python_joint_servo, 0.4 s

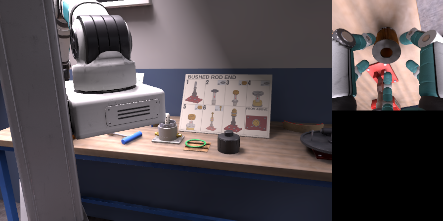R joints -91 63 65 0 52 -56, 49 680 924, 0 0 -100, -84 55 0, 75, tips 0 -45 147, 43 -14 147, 26 37 147, -27 37 146, -43 -14 146. Torso joints 798. Camera -113 -629 1268, 45 86 -26, 88 -47 -4
arm.servo_j([-1.586, 1.091, 1.134, -0.001, 0.913, -0.976])
arm.gripper.move(0.075)
arm.move_thumb(0.000, -0.045, 0.147)
arm.move_index(0.043, -0.014, 0.147)
arm.move_middle(0.026, 0.037, 0.147)
arm.move_ring(-0.027, 0.037, 0.146)
arm.move_little(-0.043, -0.014, 0.146)
torso.move(0.798)

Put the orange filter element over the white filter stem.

arm.servo_j([-1.583, 1.134, 1.116, -0.001, 0.887, -0.979])
arm.gripper.move(0.074)
